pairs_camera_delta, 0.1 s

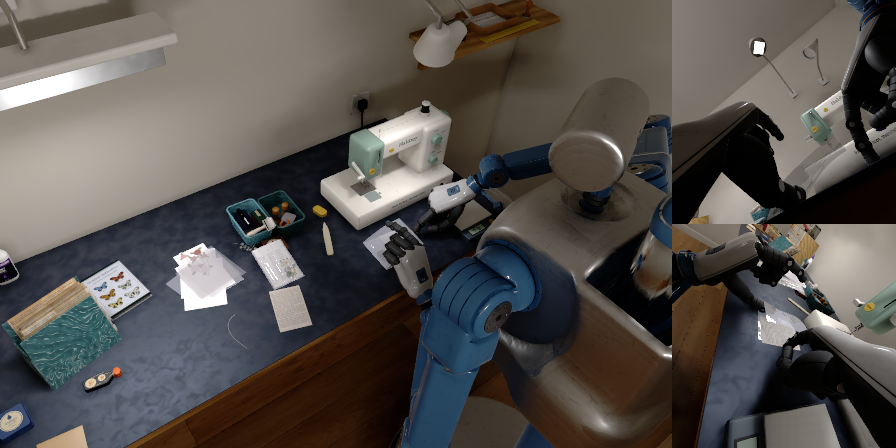R 342 22 1867, -9 70 71, -99 -1 -12, 0, tips 46 110 134, 40 156 172, 8 57 91, -14 53 84, -31 54 77. L 169 52 1732, -57 -48 67, 6 79 61, 67, tips 21 -6 177, 21 -127 178, 9 -62 106, -14 -57 94, -31 -56 84. Camera 1328, 3 -71 -70

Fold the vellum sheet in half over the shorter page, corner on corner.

R: position x=-3 y=+2 z=-2 rotation rx=+0.0 ry=+0.1 rz=-0.1 thumb thumb_x=+1 thumb_y=+0 thumb_z=+0 index index_x=+1 index_y=+0 index_z=+0 middle middle_x=+0 middle_y=+0 middle_z=+0 ring ring_x=+0 ring_y=+0 ring_z=+0 little little_x=+0 little_y=+0 little_z=+0 | L: position x=+0 y=+1 z=+2 rotation rx=+0.3 ry=-0.1 rz=+0.1 grip=+5 thumb thumb_x=+0 thumb_y=+6 thumb_z=-1 index index_x=+0 index_y=+0 index_z=+0 middle middle_x=+0 middle_y=+0 middle_z=+0 ring ring_x=+0 ring_y=+0 ring_z=+0 little little_x=+0 little_y=+0 little_z=+0
